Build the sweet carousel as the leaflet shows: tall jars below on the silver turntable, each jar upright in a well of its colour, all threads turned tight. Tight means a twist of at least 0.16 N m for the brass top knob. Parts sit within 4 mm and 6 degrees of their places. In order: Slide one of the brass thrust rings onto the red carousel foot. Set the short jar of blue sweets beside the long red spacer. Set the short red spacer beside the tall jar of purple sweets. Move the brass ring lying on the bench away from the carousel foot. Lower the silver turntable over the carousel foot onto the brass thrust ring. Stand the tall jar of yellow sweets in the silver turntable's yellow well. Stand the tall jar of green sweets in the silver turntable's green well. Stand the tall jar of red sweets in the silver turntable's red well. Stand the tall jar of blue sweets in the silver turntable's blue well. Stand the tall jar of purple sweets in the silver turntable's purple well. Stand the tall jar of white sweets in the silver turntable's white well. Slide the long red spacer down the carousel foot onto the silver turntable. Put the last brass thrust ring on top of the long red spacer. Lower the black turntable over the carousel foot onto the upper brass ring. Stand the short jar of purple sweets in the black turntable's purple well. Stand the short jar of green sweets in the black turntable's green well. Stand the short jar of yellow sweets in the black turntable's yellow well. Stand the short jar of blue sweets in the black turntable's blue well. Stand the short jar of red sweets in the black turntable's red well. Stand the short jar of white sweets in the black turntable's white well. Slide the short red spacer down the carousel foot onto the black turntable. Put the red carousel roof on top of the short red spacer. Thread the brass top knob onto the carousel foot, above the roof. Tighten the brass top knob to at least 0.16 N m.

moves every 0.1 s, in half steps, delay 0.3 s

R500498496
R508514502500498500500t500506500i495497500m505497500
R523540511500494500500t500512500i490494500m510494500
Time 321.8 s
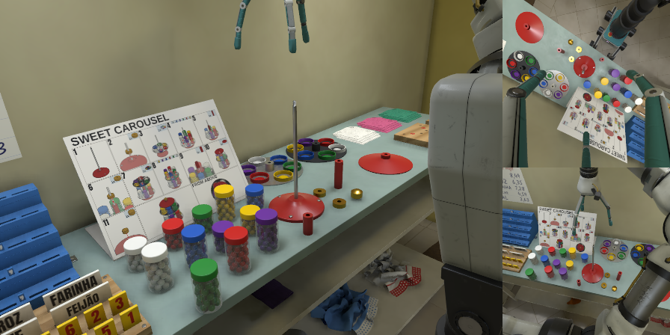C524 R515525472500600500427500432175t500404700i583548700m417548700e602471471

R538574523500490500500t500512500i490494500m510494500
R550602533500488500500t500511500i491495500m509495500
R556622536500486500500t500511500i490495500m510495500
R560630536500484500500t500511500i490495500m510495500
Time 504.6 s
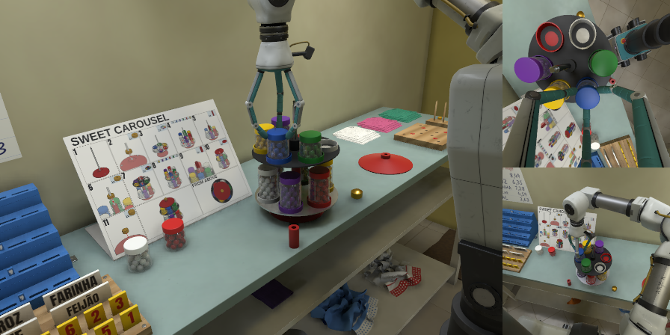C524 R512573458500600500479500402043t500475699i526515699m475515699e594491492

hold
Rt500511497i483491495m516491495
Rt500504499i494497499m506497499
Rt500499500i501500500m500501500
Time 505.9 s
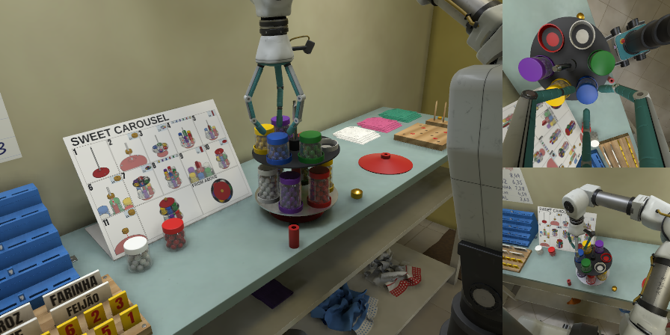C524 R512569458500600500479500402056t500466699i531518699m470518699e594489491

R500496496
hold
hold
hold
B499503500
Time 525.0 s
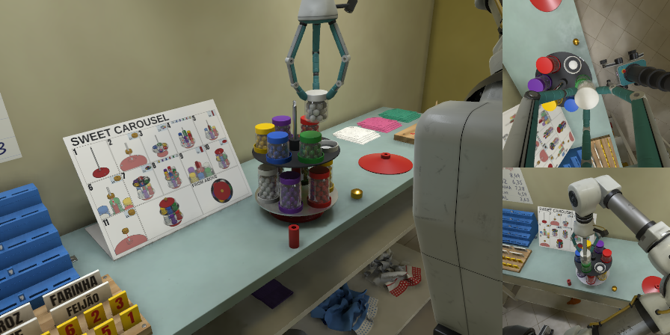C524 R534549456500600500488500401043t500474699i524514699m475515699e622495458

R511598520
R505592504t500515496i479489493
R501564498
hold
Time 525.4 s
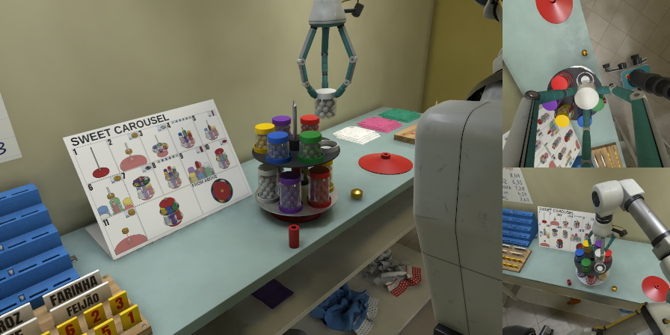C524 R541556469500600500488500401043t500474699i524514699m475515699e628501459

hold
hold
hold
hold
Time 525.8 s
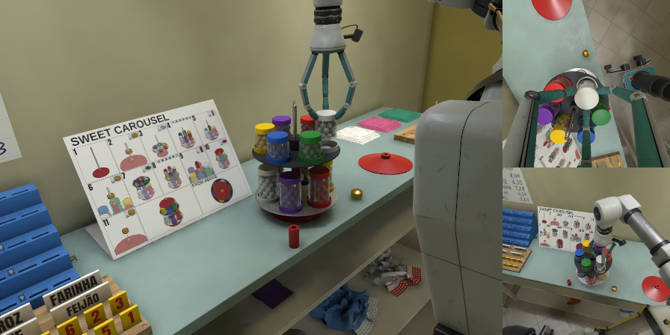C524 R542568470501600500488500401043t500474699i524515699m475515699e629506461

R500506496499500502500
R501516494
R501524494
R502528496e509508500
R500526496e506508501
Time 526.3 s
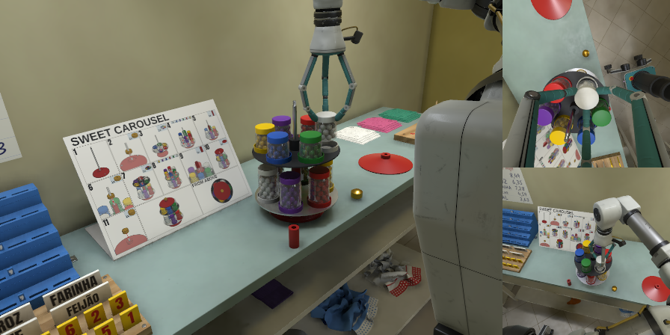C524 R542568470500600500488500401043t500474699i524515699m475515699e629506461

R499524497
R500516496
hold
hold
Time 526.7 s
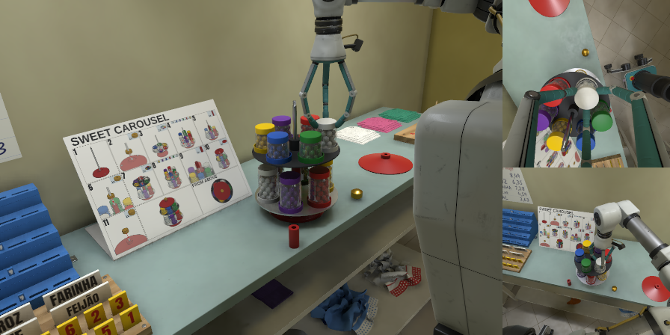C524 R542573470500600500488500401043t500474699i524515699m475515699e630508461

hold
Rt500507498i490494497m511494497
Rt500501500i500500501m500500501
Rt500499500i501501500m499501500
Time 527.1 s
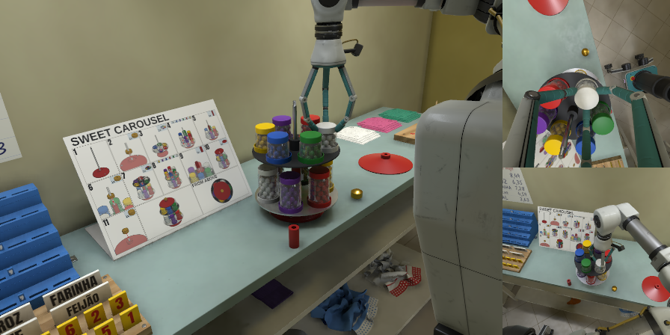C524 R542575470500600500488500401043t500474699i524515699m475515699e630508461

R499494497t500499500i501501500m499501500
R497464492t500498500i501501500m499501500
R496434483500494500500t500497500i502501500m498501500
R493430471502466501500t500493500i505502500m495502500
R493448457501436498500m496502500
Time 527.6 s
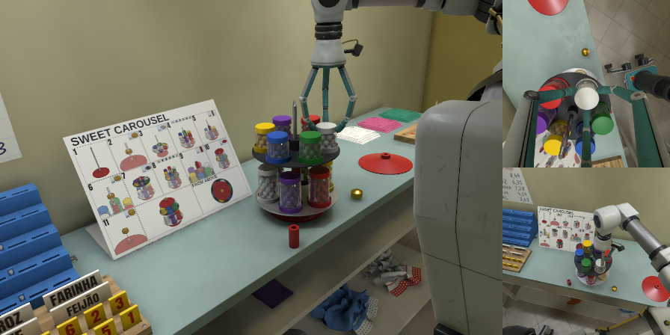C524 R542575470500600500488500401047t500472699i526516699m473516699e630508461

R489476445501410498500t500495500m498501500e491494500
R486494437501398498500e490498502
R485504430500392500500i501500500e492502503
R484508427500390500500e489506506
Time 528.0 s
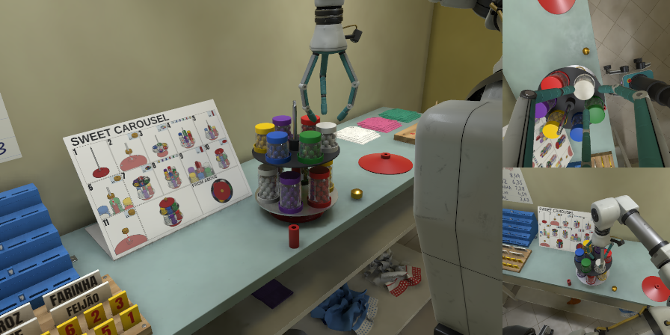C524 R541566467499600500502500400057t500466699i530518699m469518699e629506461

R485510426500390500500e486506507
R485510426500390500500e482506507
R485508426500390500500e483506508
R487510426500388500500e479508508
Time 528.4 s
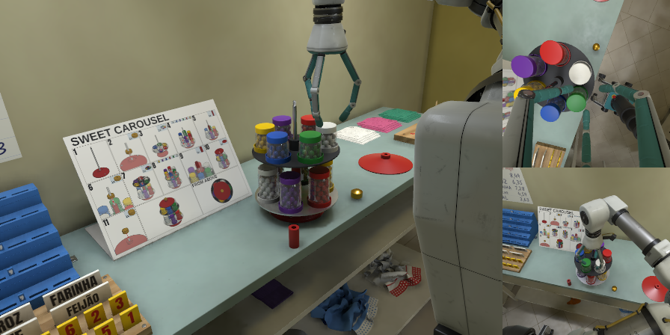C524 R539566457500600501555500417059t500464699i531518699m469518699e627505461

R483510429500388500500e474506508
R480510432498390499500e470504509
R473508438498390499500
R465508445498390499500
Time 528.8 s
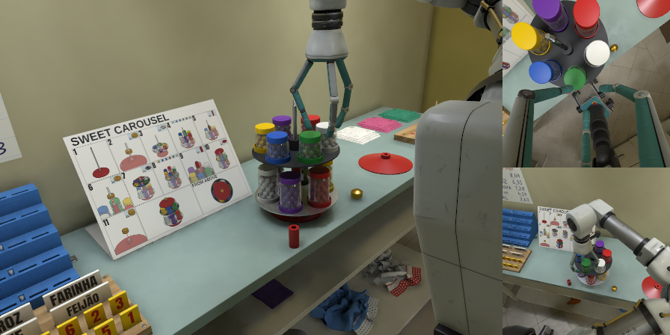C524 R537568446500600501593500462059t500464699i531518699m469518699e623505462

R457508455500390500500
R449508462500390500500
R443510471500390500500e439508510
R440514478500392500500e441514511
